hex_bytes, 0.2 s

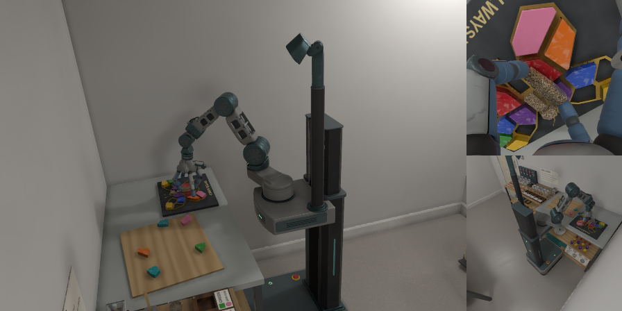R -320 971 1820, -11 99 -4, -93 -12 -35, 64, tips 0 -40 158, 114 0 146, 0 43 157, -114 0 146. Base. Camera 1042, -3 41 91, 100 8 0

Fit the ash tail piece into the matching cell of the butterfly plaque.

6DE7228358027FB8AFB21800800800800800800800800800800800800800800800
